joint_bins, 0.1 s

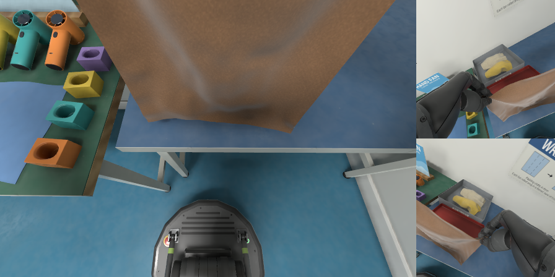R joints 158 44 -70 101 -73 106 -111, 433 -155 1100, 0 20 -98, 100 0 0, 0, tips 14 39 125, 24 47 125, 7 48 125, -10 43 56, -22 42 51. L joints 162 37 -75 100 108 -101 76, 431 97 1100, 0 -21 -98, -100 -1 0, 0, tips 16 -42 124, 24 -49 125, 6 -45 124, -10 -43 56, -22 -42 51. Torso joints 66. Base. Head 0 45. Camera 255 0 1086, 39 0 -92, 0 -100 0

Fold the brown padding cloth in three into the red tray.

127 130 128 132 128 127 130 0 128 128 128 128 128 128 128 128 128 128 128 128 128 128 128 127 130 128 133 128 129 130 1 128 128 128 128 128 128 128 128 128 128 128 128 128 128 128 128 128 128 128 128 128
